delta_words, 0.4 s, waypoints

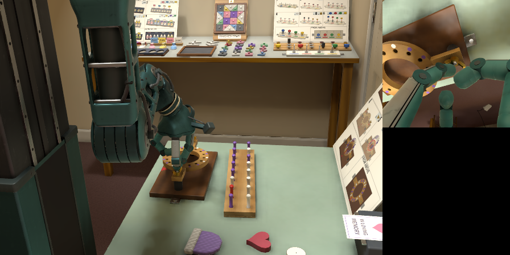R -56 520 967, -1 100 1, -88 0 -47, 15, tips 0 7 149, 17 10 113, -17 10 113. Base. Camera 595, -2 40 92, 100 5 0

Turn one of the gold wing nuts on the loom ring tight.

R right 10 down 4 near 13 tipnear 1 cw 21 open 4t500480510i500500500m500500500 B500500500
